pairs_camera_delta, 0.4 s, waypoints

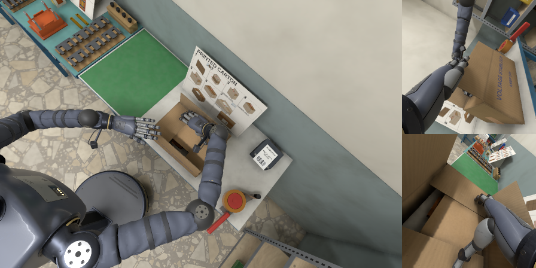R -38 -13 1039, -13 27 95, -69 -71 11, 96, tips 15 -36 106, 21 129 107, 4 131 109, -13 131 104, -31 125 83. L -241 -14 942, 56 4 83, -80 -22 55, 29, tips 56 -104 74, 27 -143 97, 5 -153 102, -18 -145 97, -40 -123 85. Base. Camera 1969, 13 -28 -95

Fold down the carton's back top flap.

R: position x=+0 y=+3 z=+4 rotation rx=-0.4 ry=+0.0 rz=-0.1 thumb thumb_x=+2 thumb_y=+2 thumb_z=+0 index index_x=+0 index_y=+1 index_z=+0 middle middle_x=+2 middle_y=-4 middle_z=+2 ring ring_x=+0 ring_y=+0 ring_z=+0 little little_x=+0 little_y=+0 little_z=+0 | L: position x=+22 y=-12 z=+37 rotation rx=-0.5 ry=+3.4 rz=-1.3 thumb thumb_x=+1 thumb_y=+0 thumb_z=+0 index index_x=+0 index_y=+0 index_z=+0 middle middle_x=+0 middle_y=+0 middle_z=+0 ring ring_x=+0 ring_y=+0 ring_z=+0 little little_x=+0 little_y=+0 little_z=+0 | base forward=+0 left=+0 turn_left=+0.0
